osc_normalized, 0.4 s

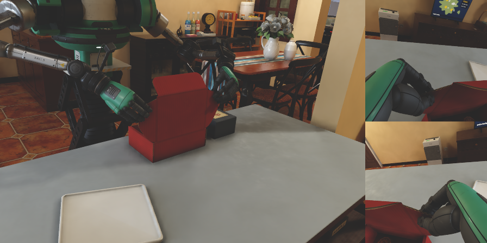R 543 -83 190, 6 76 -65, 100 -8 1, 0, tips 15 38 125, 21 50 126, 4 52 124, -13 50 123, -28 50 110. L 547 204 193, 4 -77 -64, -100 -6 1, 0, tips 15 -38 124, 21 -50 125, 4 -52 124, -13 -51 122, -28 -49 110. Base. Camera 1246 -536 503, -70 60 -38, 63 78 6

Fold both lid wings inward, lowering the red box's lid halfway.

[-0.061, 0.014, 0.004, -0.002, -0.005, -0.457, 1.00, 0.007, 0.053, -0.037, -0.005, -0.041, -0.023, -0.002, -0.020, -0.008, 0.004, -0.016, -0.013, 0.000, 0.000, 0.000, -0.072, -0.021, -0.002, 0.002, 0.001, 0.452, 1.00, 0.003, -0.024, -0.016, -0.001, 0.010, -0.007, 0.000, 0.007, -0.003, -0.001, 0.010, -0.001, 0.000, 0.000, 0.000, 0.000, 0.000, 0.000]
